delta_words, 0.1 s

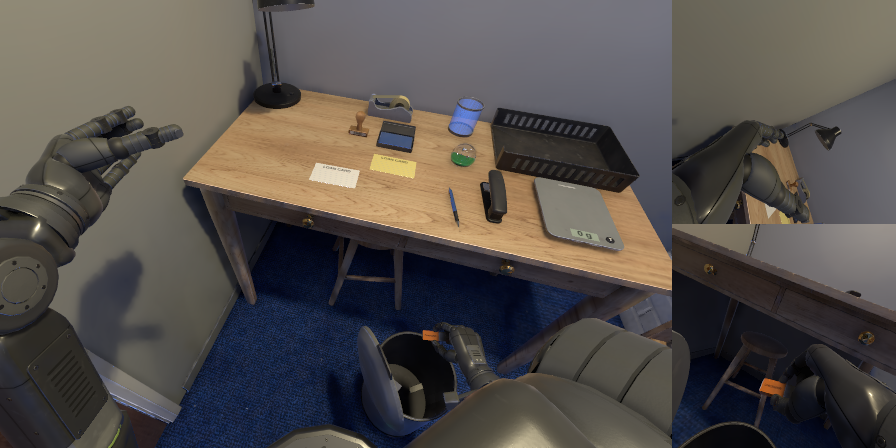R 294 760 291, -26 82 51, 7 -51 86, 8, tips 17 31 124, 16 63 125, 7 45 63, -10 43 56, -22 41 51. L -215 212 330, 62 -4 79, 76 -23 -61, 96, tips 15 12 123, 21 -106 124, 4 -106 125, -13 -107 122, -28 -104 102. Camera 1313, 4 76 65, 100 -5 0

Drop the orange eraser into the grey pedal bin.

R right 2 down 48 near 12 ccw 9 tipright 4 close 8t501511497i502489497m500500500r500500500l501500501 L right 0 tipaway 0
